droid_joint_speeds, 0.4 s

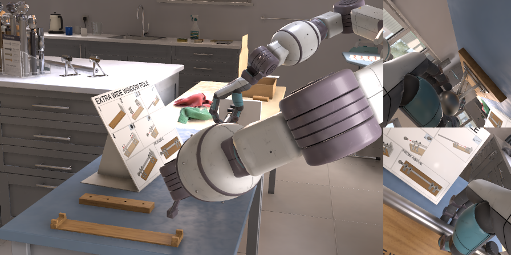R joints 136 57 -124 122 51 -49 70, 683 -208 112, 0 0 -100, 98 21 0, 22, tips 21 37 152, 34 79 154, 9 79 154. L joints 99 78 -104 110 -1 51 -36, 588 235 104, 66 -75 -5, 74 65 14, 55, tips 22 -20 153, 33 -95 155, 9 -96 155. Torso joints 435. Base. Camera 93 1379 533, 40 -88 -26, -91 -42 3

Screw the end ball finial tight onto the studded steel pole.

[0.00, 0.00, 0.00, 0.00, 0.00, 0.00, 0.00, 0.94, 0.000, 0.000, 0.000, 0.000, 0.000, 0.000, 0.000, 0.000, 0.000, 0.20, -0.16, -0.21, -0.24, 0.35, 0.36, 1.65, 0.54, 0.000, 0.000, 0.000, 0.000, 0.000, 0.000, 0.000, 0.000, 0.000, 0.001, 0.000, 0.000, 0.000]
